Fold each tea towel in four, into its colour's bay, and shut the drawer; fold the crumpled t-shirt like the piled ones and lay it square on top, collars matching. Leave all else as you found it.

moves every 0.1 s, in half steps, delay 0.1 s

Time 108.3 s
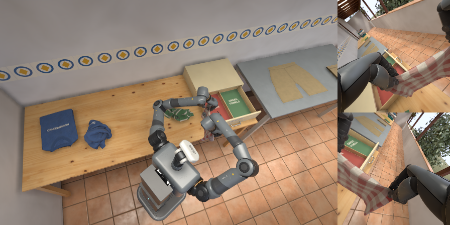C560 R609805389500600503600500504000t518533624i524550625m506549626r487548621e621735309 L607806436500600497400500495000t515464624i524450625m506447625r487451622e510809441

B498500458
R498500501 B498500465
L499500502 B498500472
R498498501 B498500479
L498500501 B499500487
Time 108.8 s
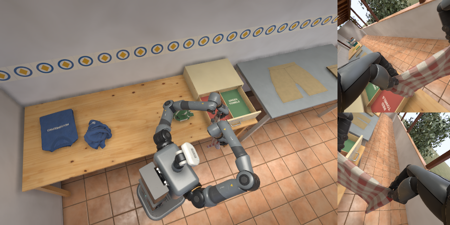C560 R619805375501600503599500489000t518533624i524550625m506549626r487548621e618735294 L624806422499600497401500510000t514464624i524450625m506447625r487451622e528809441

R498500501 L498500501 B500500494
B504500502
L499500502 B512500512
B524501522
R505502505 B535501532
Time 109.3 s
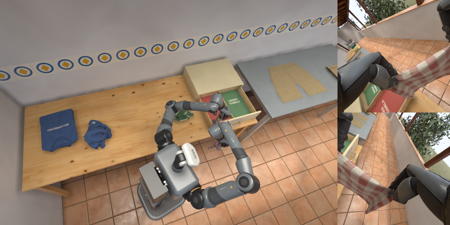C560 R620804374501600503599499487000t517533624i524550625m506549626r487548621e619735293 L626805421500600497401500512000t514464624i524450625m506447625r487451622e532809442

L506506508 B544502539
B551502544
L499500504 B558503549
B562503552
R499500502 L499500502 B565504555
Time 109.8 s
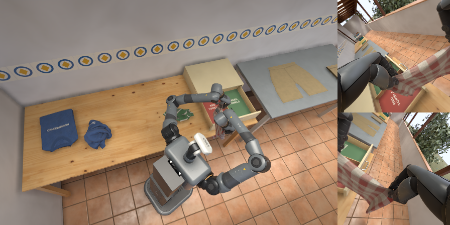C560 R631805401500600503600500502000t518533624i524550625m506549626r487548621e641735321 L630806448500600497400500498000t514464624i524450625m506447625r487451622e533809455

B565504554
B564504552
B561503548
B556503544
B549502540
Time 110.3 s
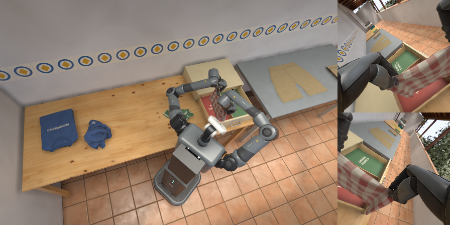C560 R639805442500600503598500522000t518533624i524550625m506549626r487548621e665735365 L629806488500600497403500477000t514464624i524450625m506447625r487451622e532809474

B541502533
B531501525
B521501516
R500496492 L500496492 B510501507
hold
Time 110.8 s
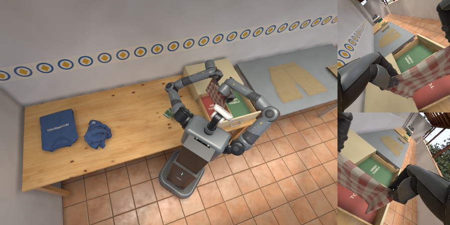C560 R640805466499600503594500533000t518533624i524550625m506549626r487548621e675735392 L624806511501600497406500466000t514464624i524450625m506447625r487451622e530809485

hold
hold
hold
hold
hold
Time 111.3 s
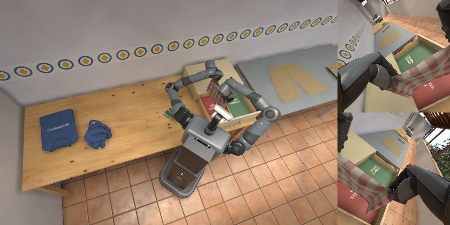C560 R641804465499600503594500533000t518533624i524550625m506549626r487548621e675735392 L625806510501600497406500466000t514464624i524450625m506447625r487451622e530809486

hold
hold
hold
hold
hold
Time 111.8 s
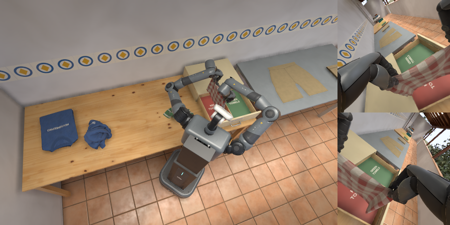C560 R640804465499600503594500533000t518533624i524550625m506549626r487548621e675735392 L624806510501600497406500466000t514464624i524450625m506447625r487451622e530809486

hold
hold
hold
hold
hold
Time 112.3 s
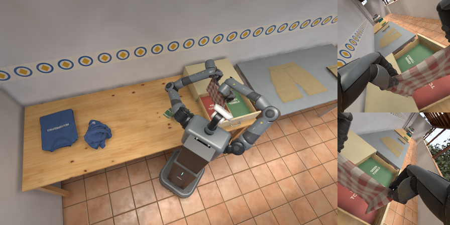C560 R640805465499600503594500533000t518533624i524550625m506549626r487548621e675735392 L624806510501600497406500466000t514464624i524450625m506447625r487451622e530809486

hold
hold
hold
hold
hold
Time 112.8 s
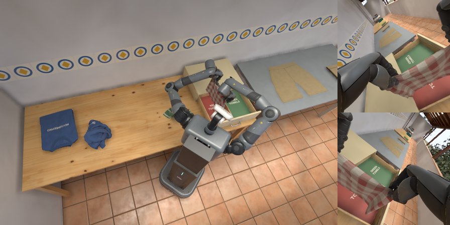C560 R640805466499600503594500533000t518533624i524550625m506549626r487548621e675735392 L624806510501600497406500466000t514464624i524450625m506447625r487451622e530809486

hold
hold
hold
hold
hold
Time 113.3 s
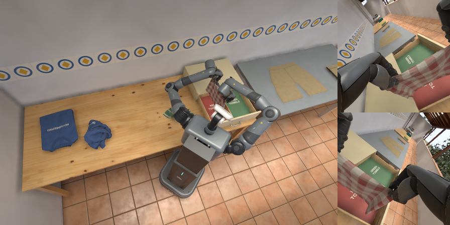C560 R640805466499600503594500533000t518533624i524550625m506549626r487548621e675735392 L624806510501600497406500466000t514464624i524450625m506447625r487451622e530809486

hold
hold
R488500491 L488500491
R476500481 L475500479
R464502472 L463502469
R455504465 L454506463
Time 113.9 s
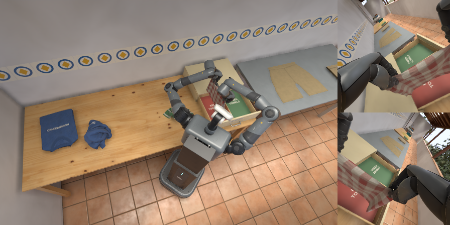C560 R638805464499600503594500533000t518533624i524550625m506549626r487548621e674734392 L622806508501600497406500466000t514464624i524450625m506447625r487451622e528810485

R453508465498500499500 L452510462
R457510468 L455512467
R458514470 L458514470
R459516475 L458516472501502502500
R461518477e472494513 L459516477
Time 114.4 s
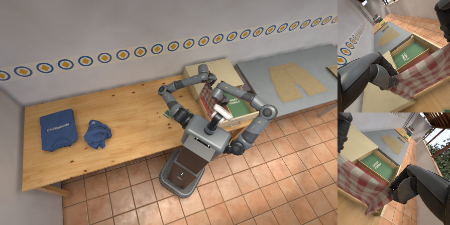C560 R626807455499600503594500533000t518533624i524550625m506549626r487548621e670733394 L610809499501600497406500466000t514464624i524450625m506447625r487451622e515814479

R460518479e470494513 L460518479
R459522483 L459524483
R460530485 L459530485
R462538486 L462538486
R464544486 L466544487
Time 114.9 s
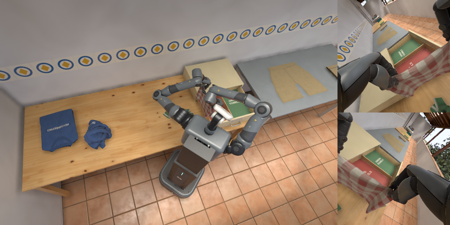C560 R615813450499600502594500533000t518533624i524550625m506549626r487548621e662732399 L599815494501600498406500467000t514464624i524450625m506447625r487451622e505819470

R474548489 L475548491
R485550494 L485550494500500500500
R495556497 L494556498
R500558500e481516524 L500560500
R504550501 L502550501
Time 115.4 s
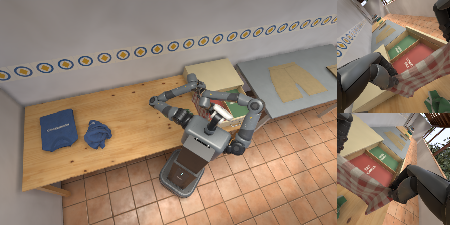C560 R609827448499600502594500533000t518533624i524550625m506549626r487548621e655736407 L593828492501600498406500467000t514464624i524450625m506447625r487451622e498828460

R508536502 L508536502
R523524506 L523524508
R542514513 L542516513
R557510519 L557510519
R562510523 L564510523
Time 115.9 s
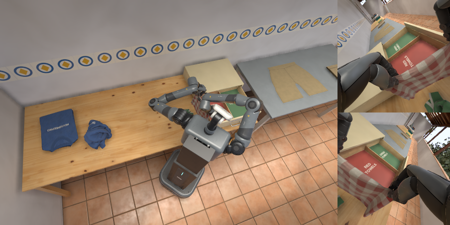C560 R614836450500600502594500533000t518533624i524550625m506549626r487548621e656739410 L597837493501600498406500467000t514464624i524450625m506447625r487451622e499829459

R561512520 L560512522
R553516518 L555514519
R547520517 L547518517
R545524516500500500500 L545524516
R543528516 L544530514
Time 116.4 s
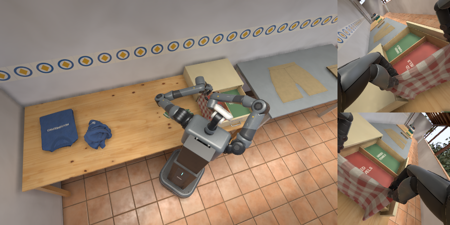C560 R629840455499600502594500533000t518533624i524550625m506549626r487548621e666741407 L613841499500600498406499467000t514464624i524450625m506447625r487451622e511829469

R543532516 L544532514
R542534513 L541534515
R540534513 L541534515
R538534514e509514505 L538534512
R538536514 L538534512
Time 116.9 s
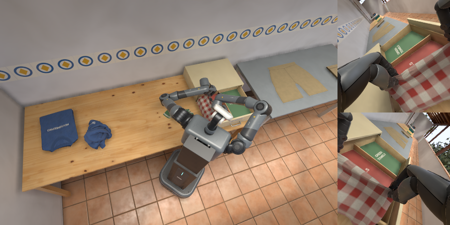C560 R641849459499600502594500533000t518533624i524550625m506549626r487548621e672746408 L624850503500600498406499467000t514464624i524450625m506447625r487451622e520832473

R536536512 L536536514
R534538511 L536538514
R534540511 L536540512
R532540513 L532540511
R527534509 L527534509
